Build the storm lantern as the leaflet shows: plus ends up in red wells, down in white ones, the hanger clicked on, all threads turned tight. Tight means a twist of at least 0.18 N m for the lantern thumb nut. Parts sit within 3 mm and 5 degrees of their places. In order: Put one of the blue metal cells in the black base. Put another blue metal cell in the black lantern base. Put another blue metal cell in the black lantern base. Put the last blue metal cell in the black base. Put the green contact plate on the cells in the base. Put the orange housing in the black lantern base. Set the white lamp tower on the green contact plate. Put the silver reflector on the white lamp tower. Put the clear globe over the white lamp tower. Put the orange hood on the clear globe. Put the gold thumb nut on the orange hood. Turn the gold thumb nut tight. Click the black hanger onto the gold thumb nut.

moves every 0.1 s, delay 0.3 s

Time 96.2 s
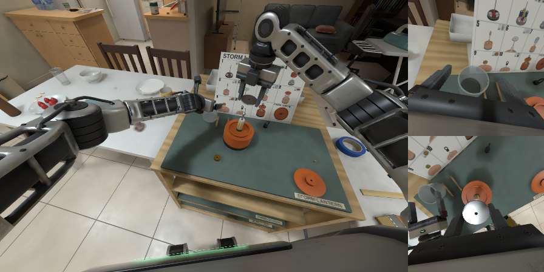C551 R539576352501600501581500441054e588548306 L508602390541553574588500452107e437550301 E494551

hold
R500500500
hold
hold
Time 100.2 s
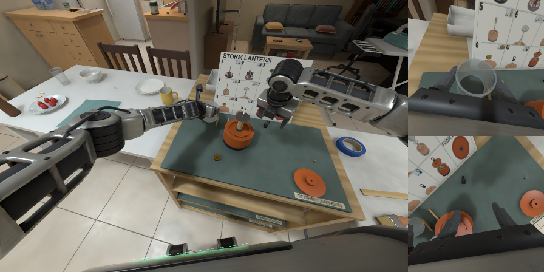C551 R570595343533591526570495429072e613546286 L510611392541553574588500452079e443554300 E494551

R529520459511506488500 L519458475
R529520458511506488500 L519457476
R528520458510506488500 L519456476
R527519460510506488500 L518455477
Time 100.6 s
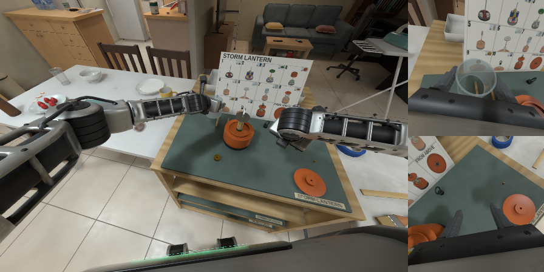C551 R583605325551578537563496422062e620547275 L516595383540553575588500452079e436547302 E494551

R524518463510505489500 L518455477
R518513471507504491500e500507495 L520457476
R512508481504503494500 L522459474
R506504491503502497500 L522468474
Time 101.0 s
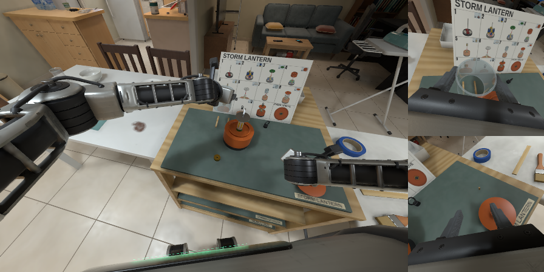C551 R595613307567561543555498417062e622551267 L523576373540553575588500452079e436537304 E494551

R502503496 L522478474
R501501499 L521492475e516499501
L519505477e515509500
L513516485e509512499
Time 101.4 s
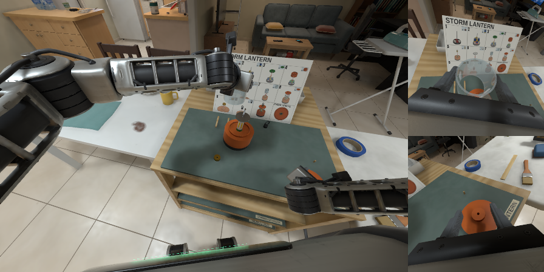C551 R599616300572553544552500415062e622552267 L533561362540553574588500452079e441530305 E494551

L506523493
L502534498
L501540499
L500541500
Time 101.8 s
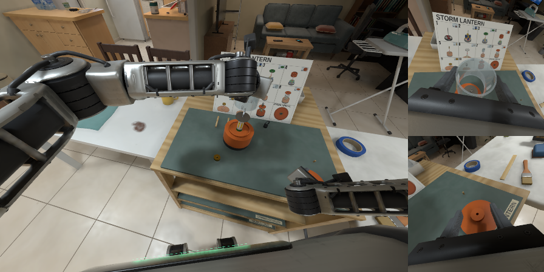C551 R599618299573553544552500414062e621553267 L540565353541553574588500452079e446535304 E494551

L499540500
L500533499
L500523499
L500512500
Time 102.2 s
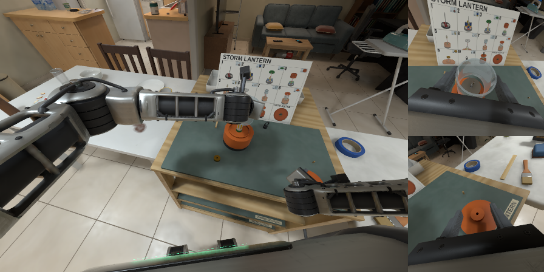C551 R599618299573553544552500415062e621553267 L540582353540553574588500452079e447545303 E494551

L500504500
L500501500
hold
hold
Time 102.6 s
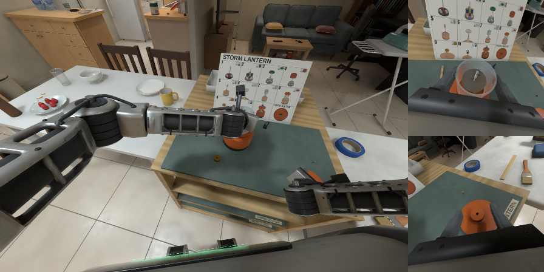C551 R599618299572553544552500415062e622553267 L540591353541553574588500452079e447549302 E494551

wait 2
L500503500
L499507500
L499509500
L499508500
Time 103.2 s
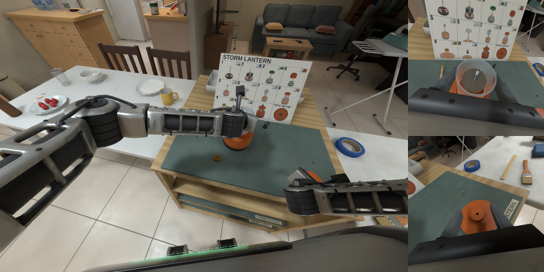C551 R599618299573553544552500415062e621553267 L540591353541553574588500452079e447549302 E494551

L500507500
L501506500
L500504500
hold
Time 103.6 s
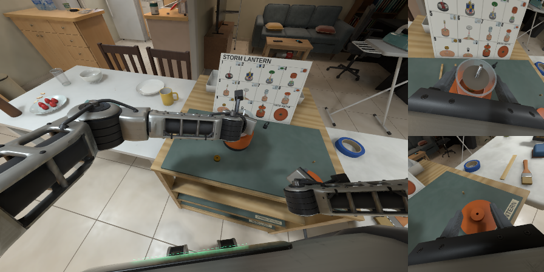C551 R599618299573553544552500415062e622553267 L540595353541553574588500452079e447551301 E494551

hold
R502507502 L500501500500500500518
R505514504 L500500500
R506515504
